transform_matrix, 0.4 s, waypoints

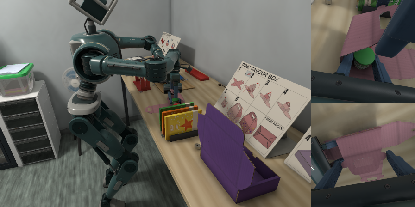R 439 -109 101, 0 0 -100, 0 -100 0, 99. L 453 -78 24, 1 -87 -50, -100 0 -1, 40. Base. Camera 249 -1180 588, 7 89 -46, 99 -10 -4
right matrix: 1.000 -0.002 0.002 0.439 -0.002 -1.000 -0.001 -0.109 0.002 0.001 -1.000 0.101; gripper: 0.099
left matrix: -0.008 -1.000 0.006 0.453 -0.499 -0.002 -0.866 -0.078 0.866 -0.010 -0.499 0.024; gripper: 0.040
base: 0.000 0.000 0.000

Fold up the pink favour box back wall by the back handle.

right matrix: 1.000 -0.002 -0.007 0.434 -0.002 -1.000 0.003 -0.107 -0.007 -0.003 -1.000 0.087; gripper: 0.110
left matrix: -0.009 -1.000 0.007 0.453 -0.504 -0.002 -0.864 -0.078 0.864 -0.011 -0.504 0.021; gripper: 0.032
